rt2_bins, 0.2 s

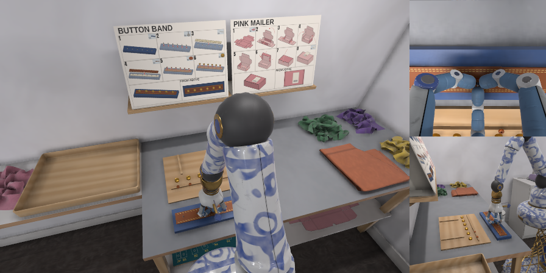R 395 7 29, -1 0 -100, 51 86 -1, 7, tips 0 -12 133, 10 5 132, -10 6 133. Base. Head -15 41. Camera 21 130 769, 73 -19 -66, -26 -97 0

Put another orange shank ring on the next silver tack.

0 128 128 128 128 128 128 237 128 127 128 130 129 128 126 129 129 128 128 128 128 128
